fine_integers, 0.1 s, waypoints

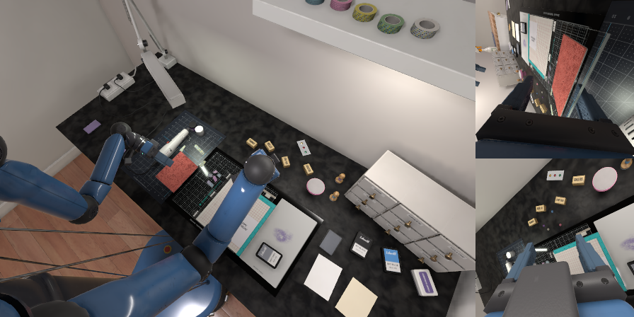R 625 -122 275, 46 25 -85, -13 -93 -34, 76. L 390 221 131, 28 -77 -58, -8 58 -81, 76. Camera 335 -348 985, 29 39 -88, 73 -68 -6
62503,-12247,27494,-27408,2945,-6366,7628,38971,22137,13116,-2988,25986,-13189,7640

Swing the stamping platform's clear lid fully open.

66975,-19176,26494,-28445,4076,-7667,7628,38928,23552,9116,-3134,25993,-12809,7614
